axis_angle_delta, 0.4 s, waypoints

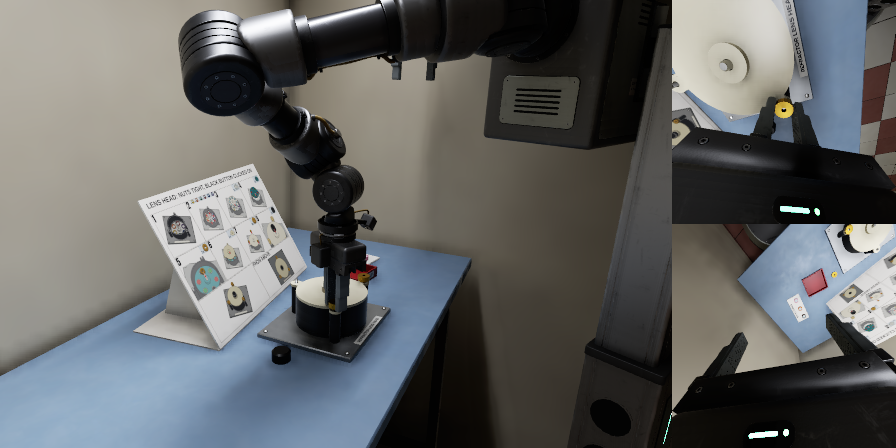R 457 -21 489, 0 0 -100, 0 100 0, 110. L 276 363 92, 0 0 -100, -99 11 0, 24. Base. Camera -319 885 479, 72 -63 -29, -65 -76 2

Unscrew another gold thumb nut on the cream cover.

right position: 0.0 -0.1 0.0; rotation: 0.75 -0.13 0.64 0.1
left position: 0.0 0.0 0.1; rotation: 0.00 0.00 1.00 56.4; gripper: 0.0
base: 0.0 0.0 0.0
